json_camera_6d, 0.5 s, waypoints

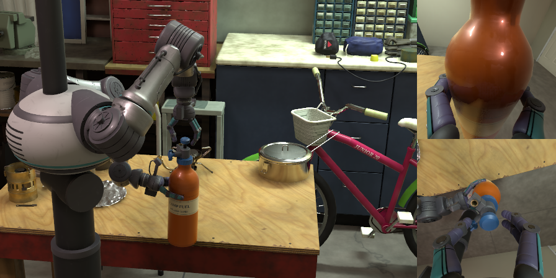R -63 1 1606, -1 93 36, 96 11 -25, 39, tips 0 -25 96, 8 25 97, -8 25 97. L -67 137 1659, 96 26 -6, -15 35 -92, 73, tips 0 42 96, 8 -43 97, -8 -43 97. Camera 892, 1 -93 -36
{"right": {"position": [-0.063, 0.001, 1.606], "rotation": [0.275, -0.342, 0.898, 0.961, 0.111, -0.252], "gripper": 0.039, "thumb": [0.000, -0.025, 0.096], "index": [0.008, 0.025, 0.097], "middle": [-0.008, 0.025, 0.097]}, "left": {"position": [-0.067, 0.137, 1.659], "rotation": [0.218, -0.900, -0.377, -0.152, 0.351, -0.924], "gripper": 0.073, "thumb": [0.000, 0.042, 0.096], "index": [0.008, -0.043, 0.097], "middle": [-0.008, -0.043, 0.097]}}

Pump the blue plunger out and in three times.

{"right": {"position": [-0.063, 0.000, 1.606], "rotation": [0.276, -0.342, 0.898, 0.961, 0.111, -0.253], "gripper": 0.040, "thumb": [0.000, -0.025, 0.096], "index": [0.008, 0.026, 0.097], "middle": [-0.008, 0.026, 0.097]}, "left": {"position": [-0.067, 0.135, 1.659], "rotation": [0.218, -0.900, -0.378, -0.152, 0.351, -0.924], "gripper": 0.058, "thumb": [0.000, 0.006, 0.093], "index": [0.008, -0.017, 0.097], "middle": [-0.008, -0.015, 0.098]}}
